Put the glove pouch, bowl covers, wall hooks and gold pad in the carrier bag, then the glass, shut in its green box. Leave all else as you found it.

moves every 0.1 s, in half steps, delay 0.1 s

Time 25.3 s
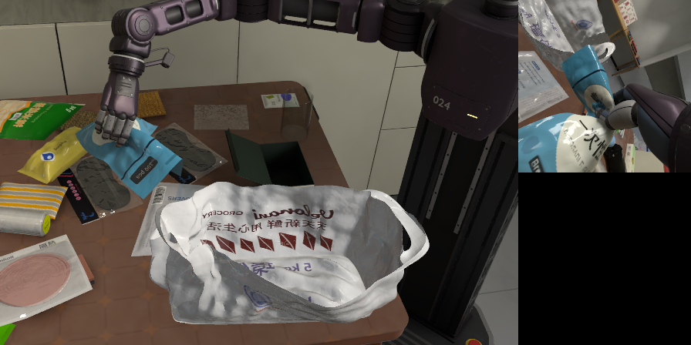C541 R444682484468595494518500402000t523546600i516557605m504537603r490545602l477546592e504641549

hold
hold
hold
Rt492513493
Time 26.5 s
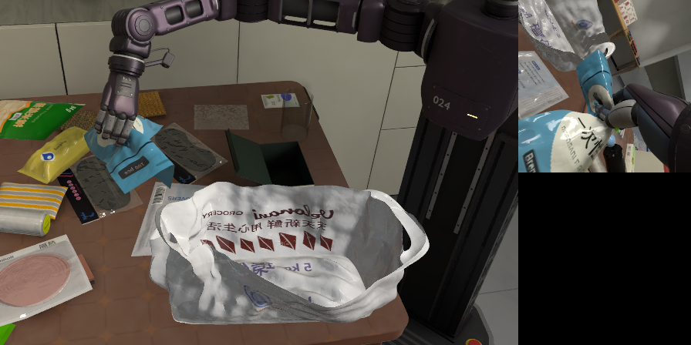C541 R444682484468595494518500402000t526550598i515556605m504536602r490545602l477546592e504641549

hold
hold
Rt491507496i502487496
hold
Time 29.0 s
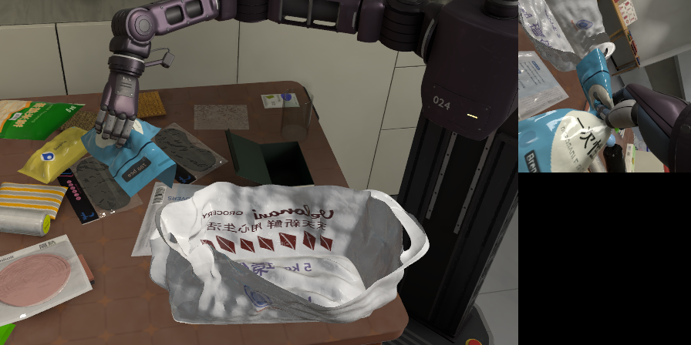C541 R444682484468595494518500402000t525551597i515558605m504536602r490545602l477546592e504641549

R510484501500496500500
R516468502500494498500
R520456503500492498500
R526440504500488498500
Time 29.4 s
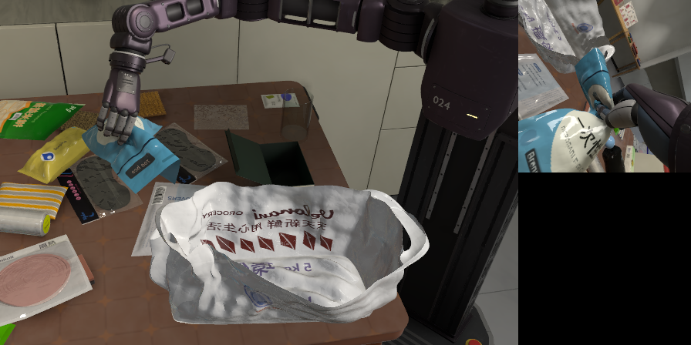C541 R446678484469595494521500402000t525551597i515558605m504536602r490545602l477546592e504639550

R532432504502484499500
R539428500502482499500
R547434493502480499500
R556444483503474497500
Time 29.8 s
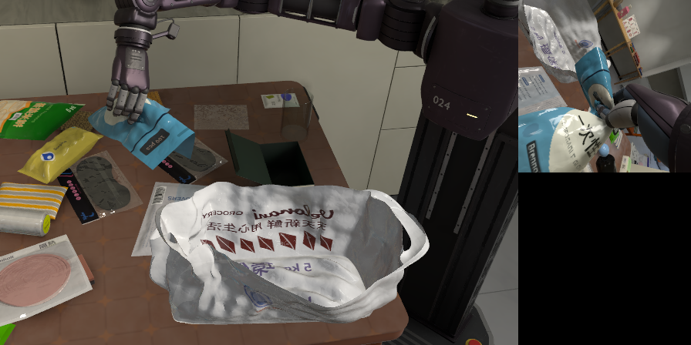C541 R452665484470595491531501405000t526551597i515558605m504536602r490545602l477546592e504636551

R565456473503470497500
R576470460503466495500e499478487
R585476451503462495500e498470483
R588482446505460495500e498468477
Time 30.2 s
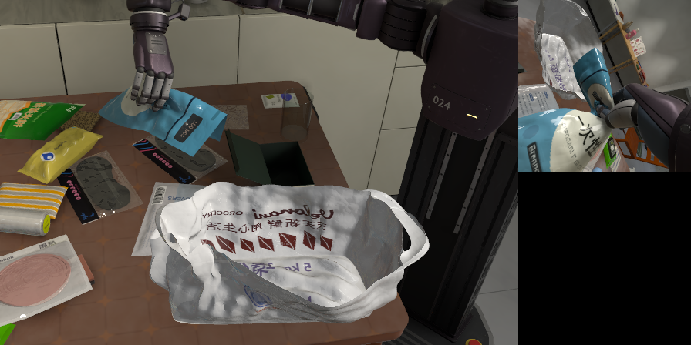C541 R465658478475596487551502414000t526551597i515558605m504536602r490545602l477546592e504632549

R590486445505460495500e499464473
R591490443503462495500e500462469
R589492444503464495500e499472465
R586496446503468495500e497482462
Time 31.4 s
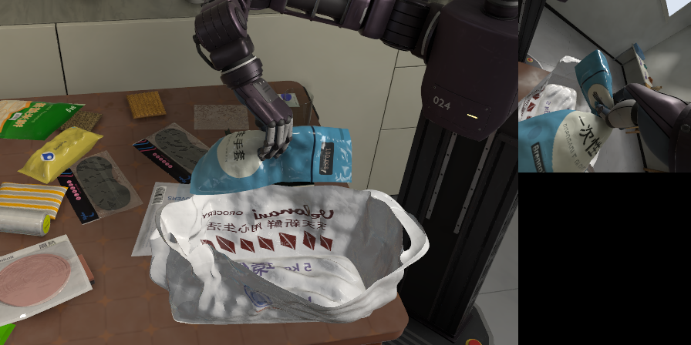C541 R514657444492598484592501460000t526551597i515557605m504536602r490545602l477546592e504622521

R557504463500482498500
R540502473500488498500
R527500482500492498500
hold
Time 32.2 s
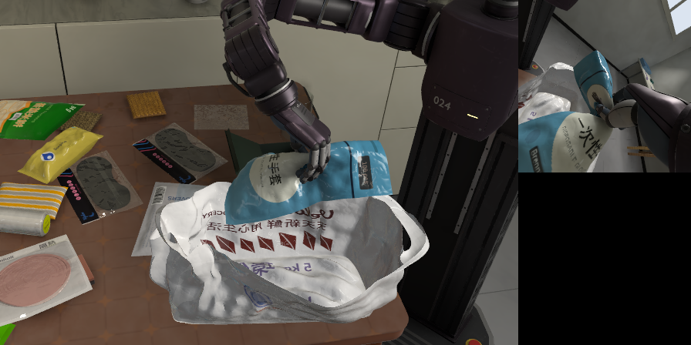C541 R525658437495599484596500472000t526552597i515557605m504536602r490545602l477546592e505622513

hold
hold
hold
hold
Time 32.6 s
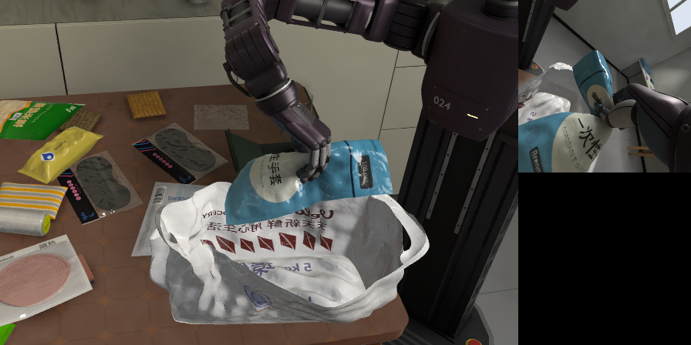C541 R525658437495599484596500472000t526552597i515557605m504536602r490545602l477546592e505622513

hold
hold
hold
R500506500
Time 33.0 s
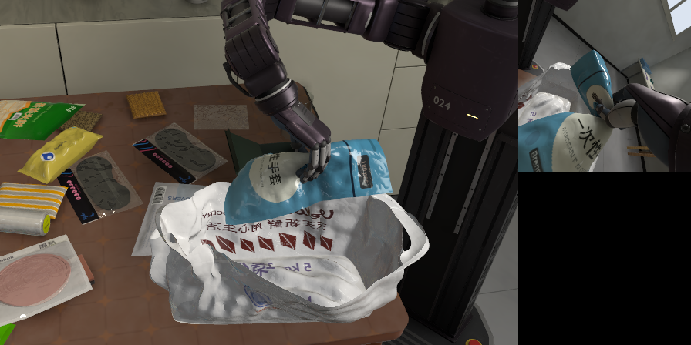C541 R525658437495599484596500472000t526551597i515557605m504535602r490545602l477546592e505622513

R498514501
R493528502
R489540501
R487556503e495522505
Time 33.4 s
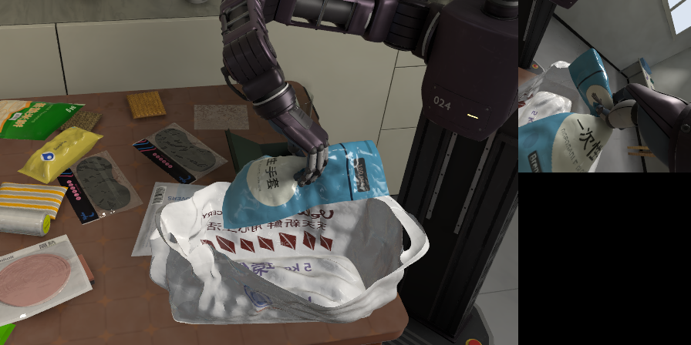C541 R524662437495599483596500472000t525550597i516557605m504535602r490545602l477546592e504625513

R487566503
R491574502
R495576503
R500578502
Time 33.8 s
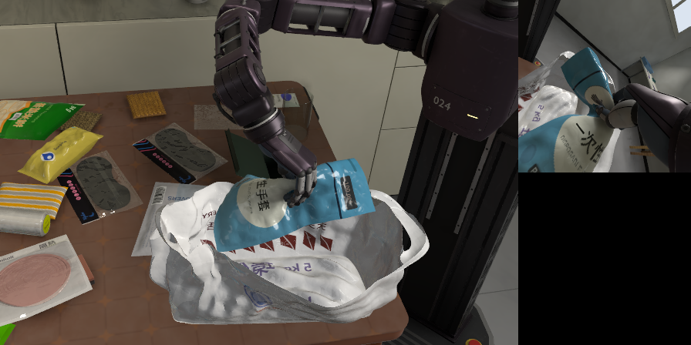C541 R521675437496599484596500472000t525550598i516557605m504535602r490545602l477546592e503631514

R502578500e498534501
R502582500e499534498
R502580500e499536496
R502576500e500532492
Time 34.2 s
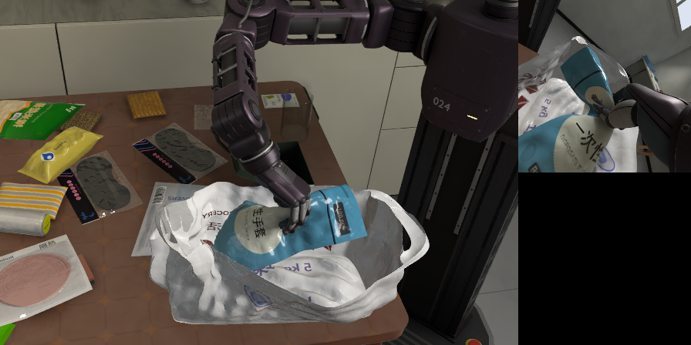C541 R521691437495599484596500472000t525550598i516557605m504535602r490545602l477546592e503638513

R504570499e502534490
R505560497e502530490
R505552497
R505548497
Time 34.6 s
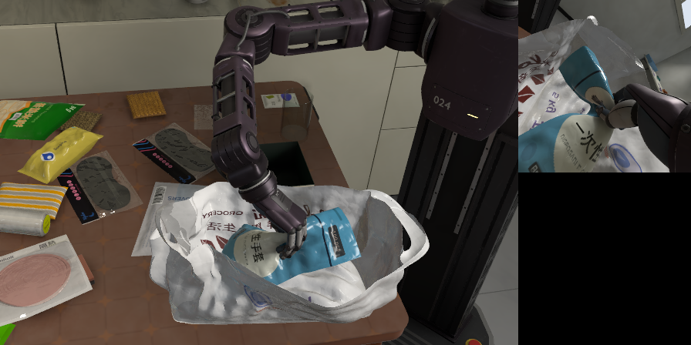C541 R521705437495599484596500472000t525550598i516557605m504535602r490545602l477546592e503644511

R505546497
R503544497
R505544497
R505540497
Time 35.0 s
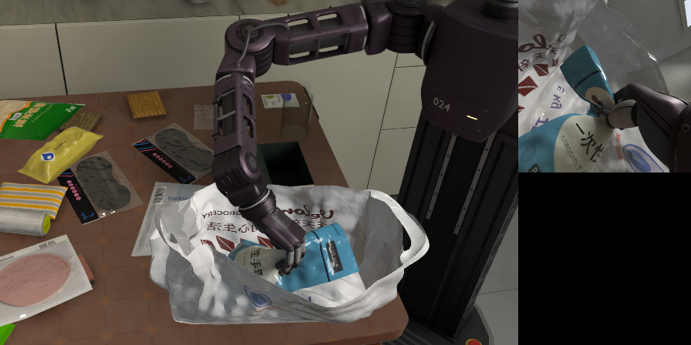C541 R521714436496599484596500472000t524549599i516557605m504535602r490545602l477546592e504650509

R505532497t492510494
R502522499
R502514499
R502506499
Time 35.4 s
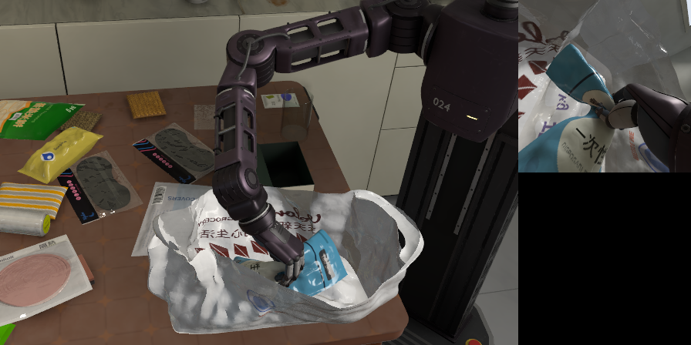C541 R522721436495599484596500472000t524548599i516557605m504535602r490545602l477546592e505653508

hold
hold
hold
hold
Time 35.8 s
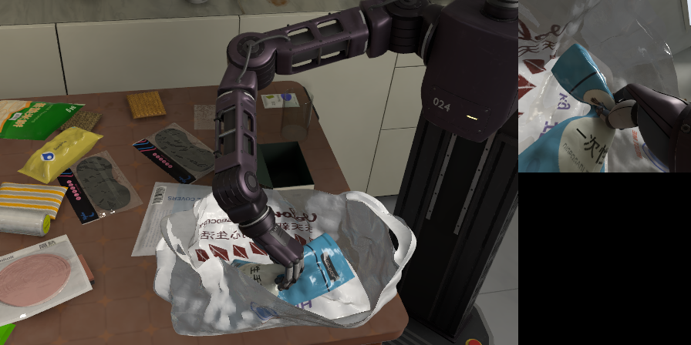C541 R522721436495599484596500472000t524550598i516557605m504536602r490545602l477546592e505653508

hold
Rt492507496i501487496
Rt490495502i501494499m499510503r499508501l499508502
Rt489473506i502507500m499525504r499518501l498518502
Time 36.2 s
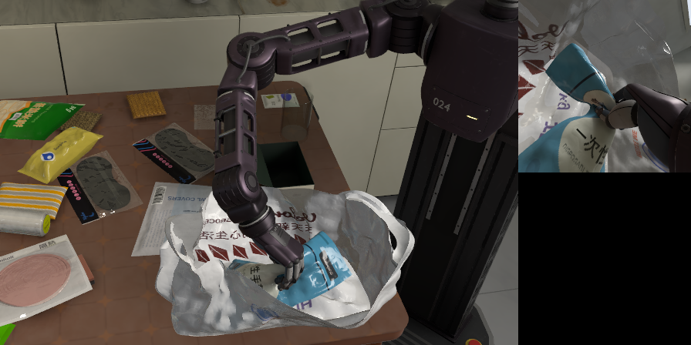C541 R522721436495599484596500472000t524549598i516557605m504536602r490545602l477546592e505653508

Rt489459506i502515500m499533503r500526500l501521501
Rt492461503i501517500m500525500l501516499
Rt497476500i500510500m500515499l501512498
Rt499492500i500503500r500504499l501507498
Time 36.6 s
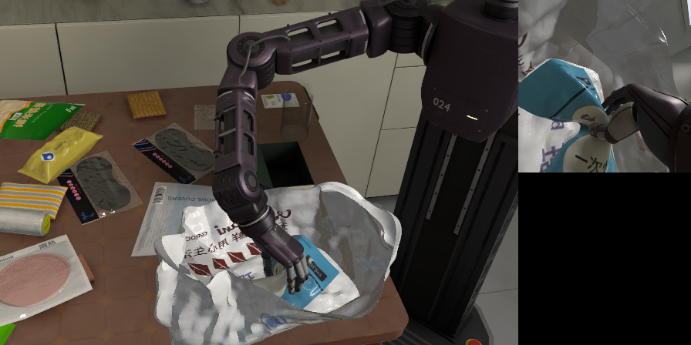C541 R522721436495599484596500472050t513508605i518572605m503569605r489571603l477569593e505653508

hold
Rt500502500
Rr500501500
hold
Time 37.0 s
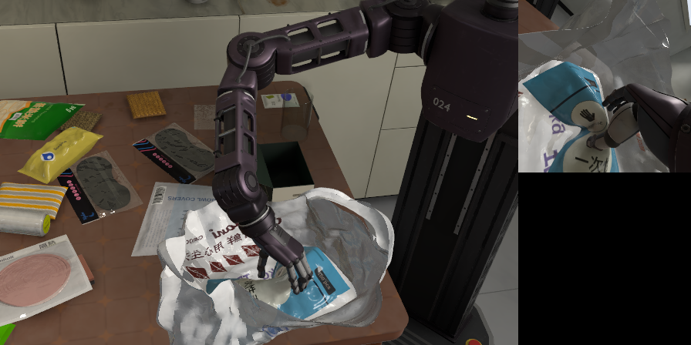C541 R522721436495599484596500472056t512505605i518573605m503573605r489573602l477575592e505653508

hold
hold
hold
hold
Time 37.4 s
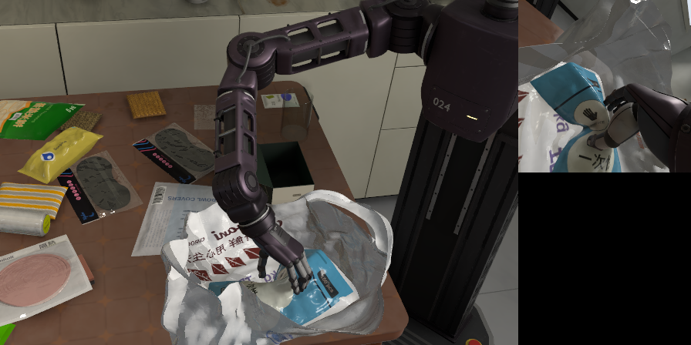C541 R522721436495599484596500472055t512506605i518573605m503573605r489574602l477575592e505653508

R502494500
R502486500
R502474500e497480503
R504462501
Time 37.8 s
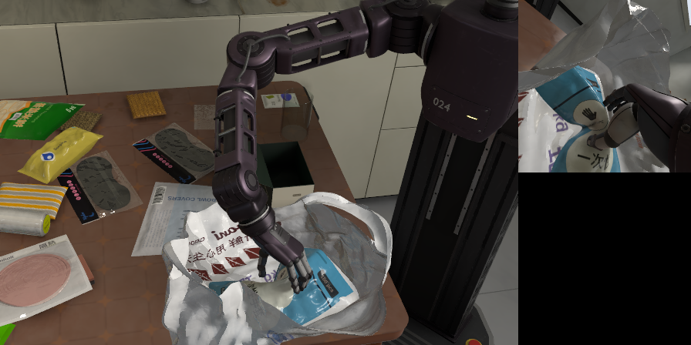C541 R521719436495599483596500472055t512506605i518573605m503573605r489574602l477575592e505652508

R504450501
R503440503500502500500
R500430506500506500500
R500422508500510502500
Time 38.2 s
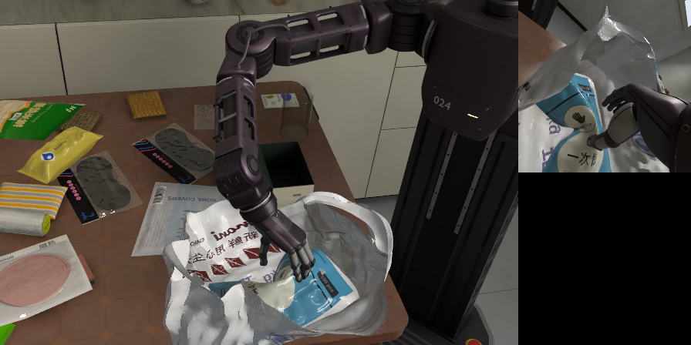C541 R522709436495598483596500471055t512506605i518573605m503573605r489574602l477575592e503646511

R501414511500512502500
R503410511500512500500
R501406513500514500500e496444532
R501408513500514500500e498442531
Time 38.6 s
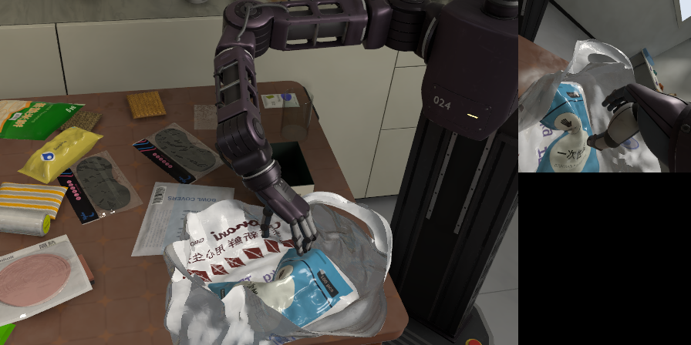C541 R521693438493598483593500464055t512506605i518573605m503573605r489574602l477575592e502637517

R503416511500514500500e500450523
R502428509500512500500
R502448507500508500500
R503466505500504500500
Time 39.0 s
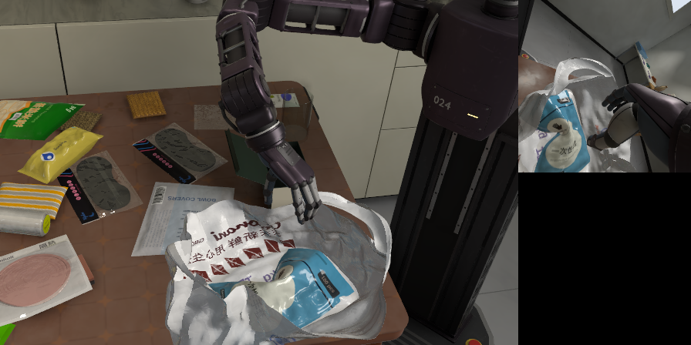C541 R521677440491598484589501455055t512506605i518573605m503573605r489574602l477575592e502629521

R501482502
hold
hold
hold
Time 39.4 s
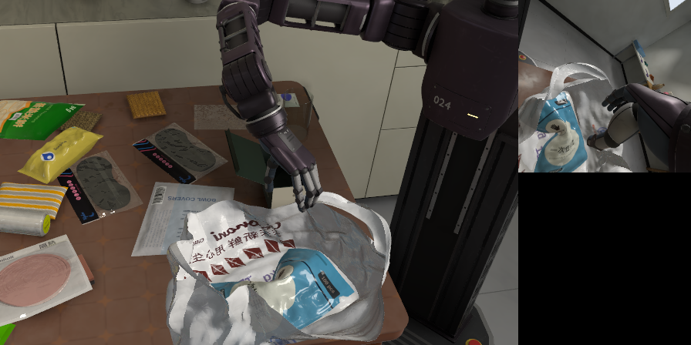C541 R521674441491598484589500454055t512506605i518573605m503573605r489574602l477575592e502628522

hold
hold
hold
hold
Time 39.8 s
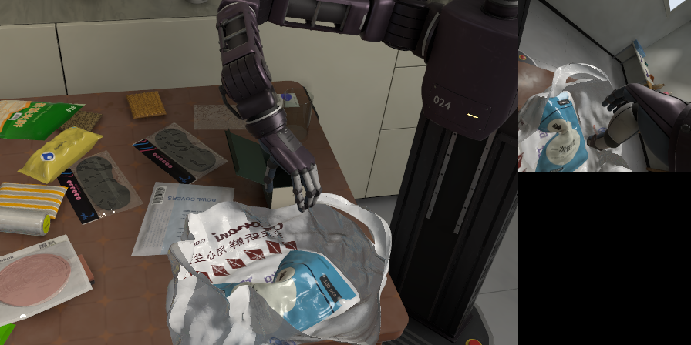C541 R521674441491598484589500454055t512506605i518573605m503573605r489574602l477575592e502628522

hold
hold
hold
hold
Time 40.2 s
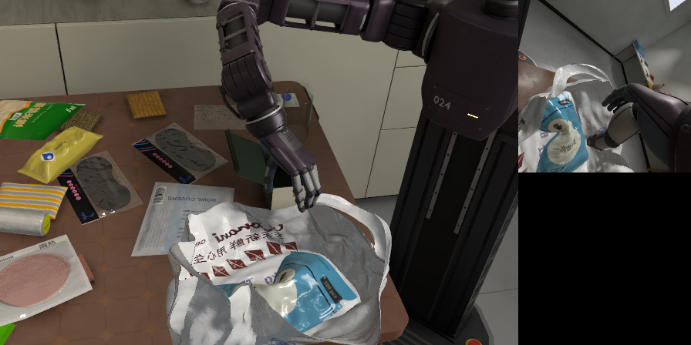C541 R521674441491598484589500454055t512506605i518573605m503573605r489574602l477575592e502628521

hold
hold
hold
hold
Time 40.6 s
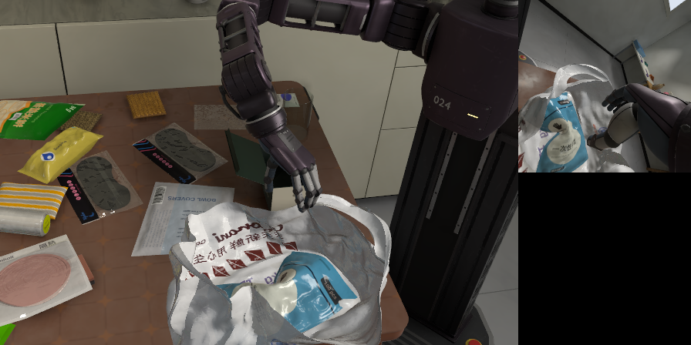C541 R521674441491598484589500454055t512506605i518573605m503573605r489574602l477575592e502628521

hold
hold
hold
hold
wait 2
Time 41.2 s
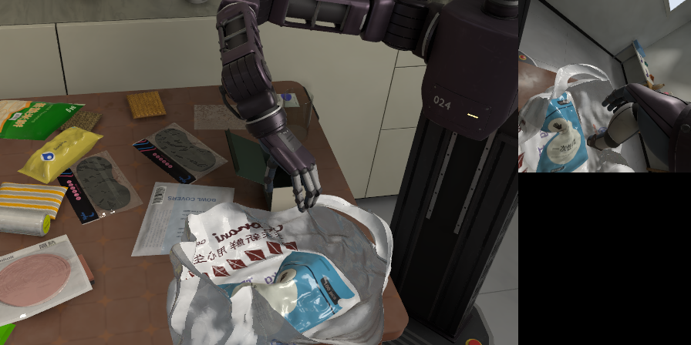C541 R521674441491598484589500454055t512506605i518573605m503573605r489574602l477575592e502628521

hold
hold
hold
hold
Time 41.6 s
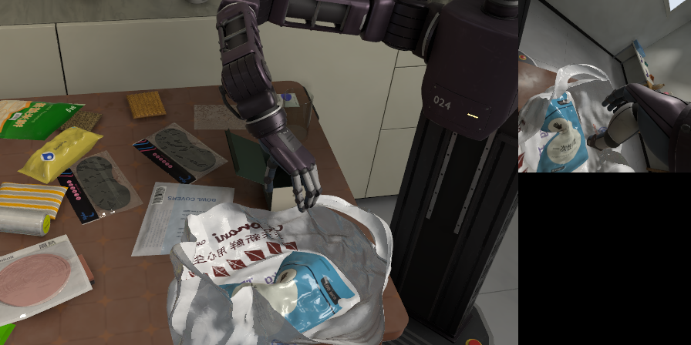C541 R521674441491598484589500454055t512506605i518573605m503573605r489574602l477575592e502628522

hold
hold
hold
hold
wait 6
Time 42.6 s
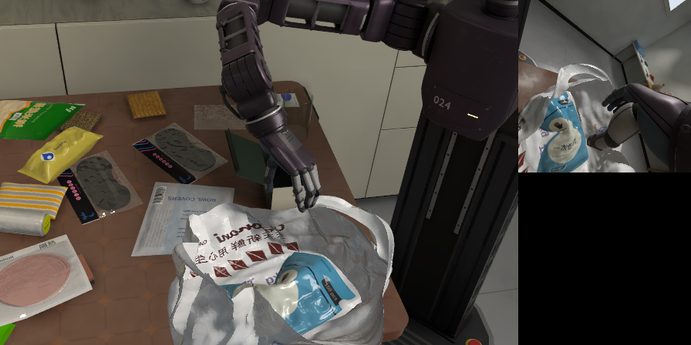C541 R521674441491598484589500454055t512506605i518573605m503573605r489574602l477575592e502628521

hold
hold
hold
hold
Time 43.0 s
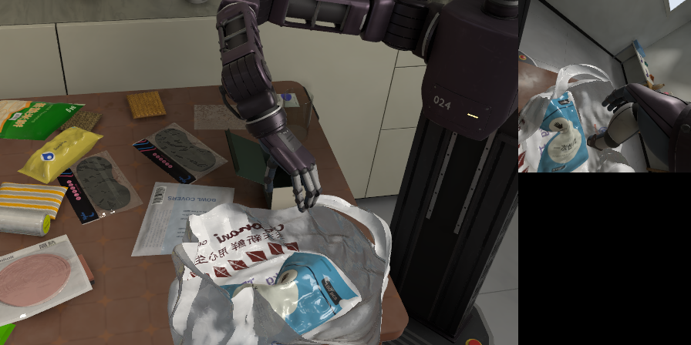C541 R521674441491598484589500454055t512506605i518573605m503573605r489574602l477575592e502628521

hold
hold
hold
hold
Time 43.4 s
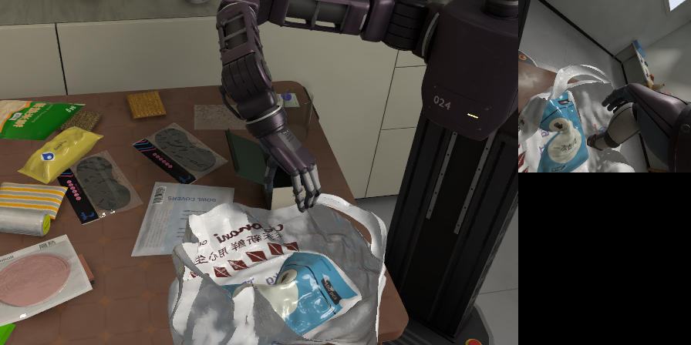C541 R521674441491598484589500454055t512506605i518573605m503573605r489574602l477575592e502628521

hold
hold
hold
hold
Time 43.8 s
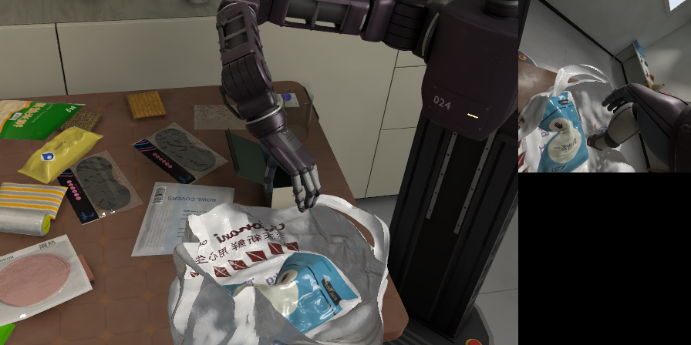C541 R521674441491598484589500454055t512506605i518573605m503573605r489574602l477575592e502628521

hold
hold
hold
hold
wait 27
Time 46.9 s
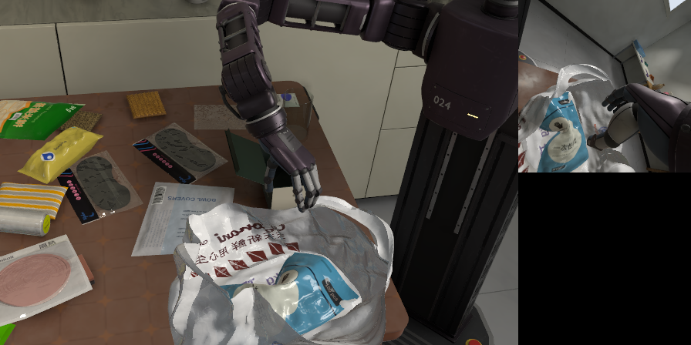C541 R521674441491598484589500454055t512506605i518573605m503573605r489574602l477575592e502628521

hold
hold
R494500509500504500500t500495500i500505500m500505500r500505500l499504498
R483500518500510500500t500483498i500514499m500517500r500514500l499511495
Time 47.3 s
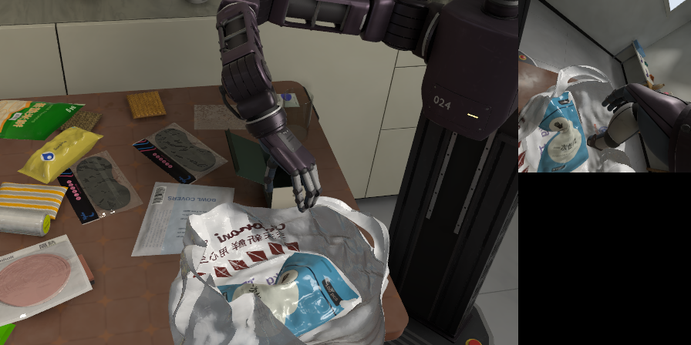C541 R521674441491598484589500454057t512505605i518575605m503575605r489575602l477576591e502628522

R463498538500518500500t500476494i500527491m500527493r500523495l499522487
R445498552502526500500t499477491i500523490r500524491
R429498567502534499500t499485493m500513493e502502581
R419500576502538499500t498493496l500504496
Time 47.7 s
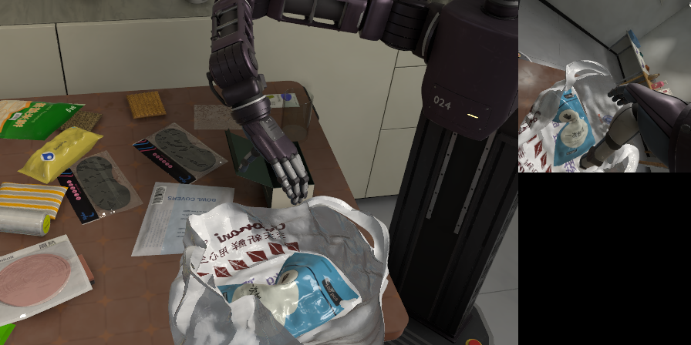C541 R510674451489598486580500440081t512478597i518601597m503601598r489602595l476597579e502629534

R416500580500540498500t501498498l500503497
R416504580500538500500
R419510574502534500500l499503497
R422518571502532500500
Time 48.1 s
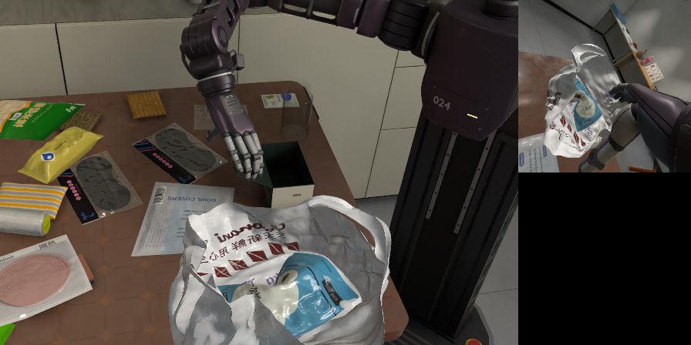C541 R493675466487599489562500421081t513476595i518603596m503603597r489604594l476598578e504632550

R425526568502528500500
R427532566502524500500
R430536565500522500500e512510532
R433540561500520500500
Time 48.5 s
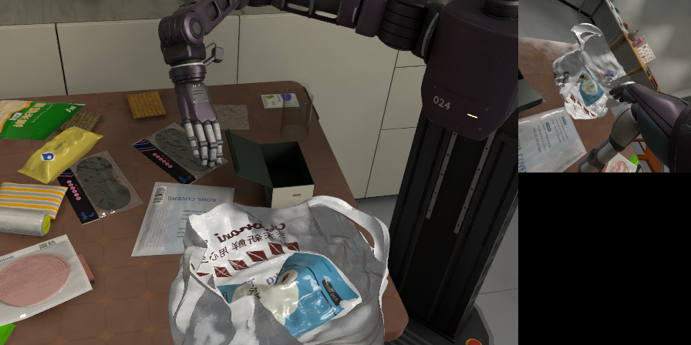C541 R478681480486599492547500412081t513476595i518603596m503603597r489604594l476598578e507636558

R443548554500518500500
R456560543502514500500
R473572526502508500500
R486580513502504500500
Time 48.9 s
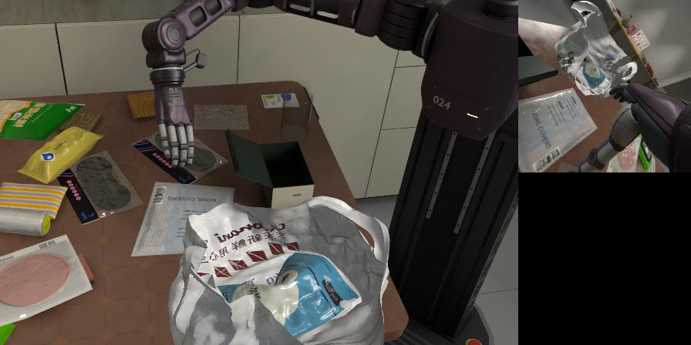C541 R469693489486599494538500408081t513476595i518603596m503603597r489604594l476598578e507638560

R497580503
R500572500500502502500
R502554499
R502534499
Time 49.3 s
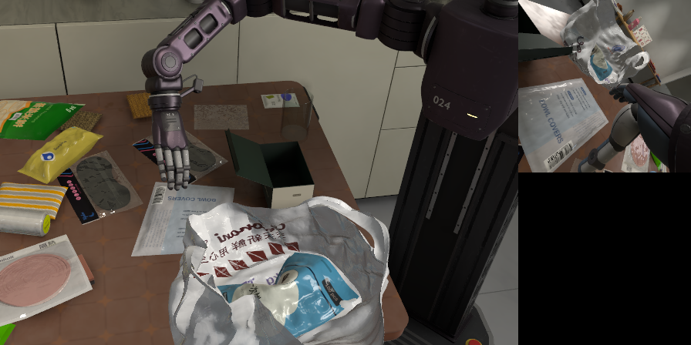C541 R468707490486599494537500407081t513476595i518603596m503603597r489604594l476598578e506642558

R504516499
hold
hold
hold
hold
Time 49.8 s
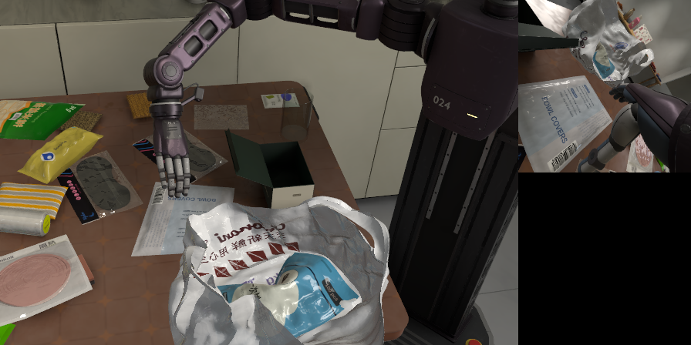C541 R468709490485599494537500407081t513476595i518603596m503603597r489604594l476598578e506643557

R502506499
R505518497
R508538494
R513554491
R513564491e492516475
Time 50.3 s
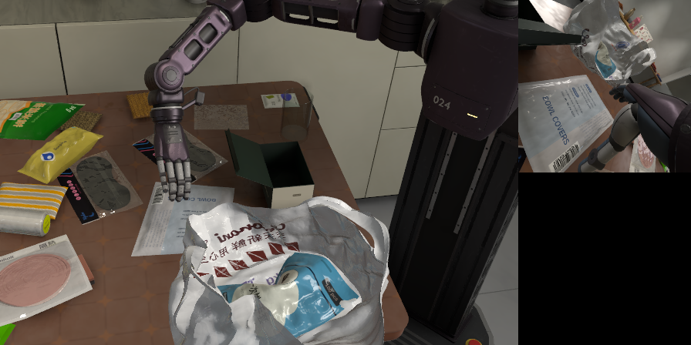C541 R469714489486599494537500407081t513476595i518603596m503603597r489604594l476598578e506645555

R513566491
R510558492
R509548496
R507536498
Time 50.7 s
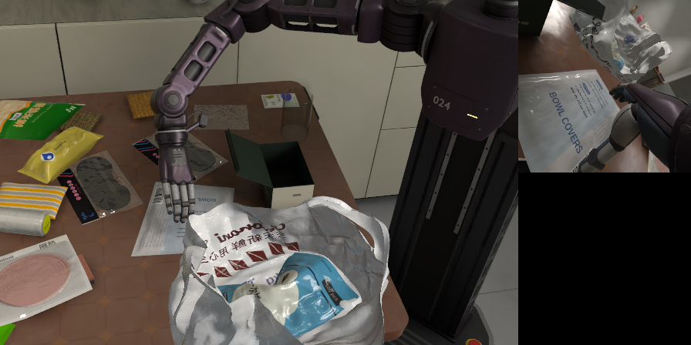C541 R471727487486599494537500407081t513476595i518603596m503603597r489604594l476598578e504649551

R504524499
R502514499
R502508499
hold
